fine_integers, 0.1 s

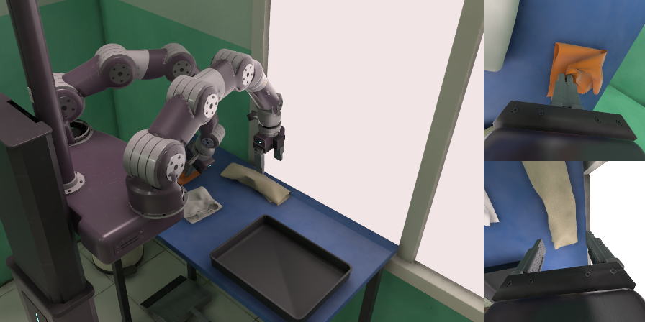R 573 -81 114, 7 0 -100, 100 1 7, 78. L 436 156 27, -4 51 -86, -7 86 51, 2. Base. Camera -444 -913 1041, 60 56 -58, 69 -72 1
57298,-8105,11436,21760,21965,808,7842,43582,15619,2704,1275,-30084,-8263,239,0,0,0

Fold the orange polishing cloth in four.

57296,-8090,11440,21756,21962,795,7842,43542,15492,2480,1215,-30117,-8268,538,2,8,-1
